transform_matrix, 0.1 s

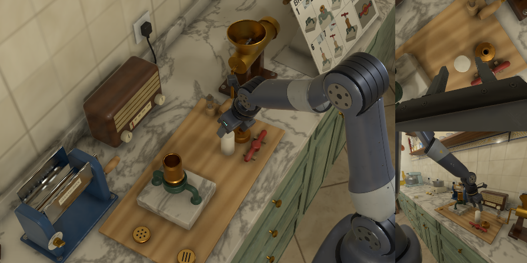R 542 -121 127, 40 -9 -91, -26 -97 -2, 57. Base. Camera 15 715 1296, 39 -51 -77, -83 -56 -5
matrix: 0.880 -0.258 0.399 0.542 -0.241 -0.966 -0.091 -0.121 0.409 -0.016 -0.912 0.127; gripper: 0.057
base: 0.000 0.000 0.000

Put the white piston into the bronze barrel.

matrix: 0.882 -0.254 0.397 0.542 -0.238 -0.967 -0.091 -0.122 0.407 -0.015 -0.913 0.125
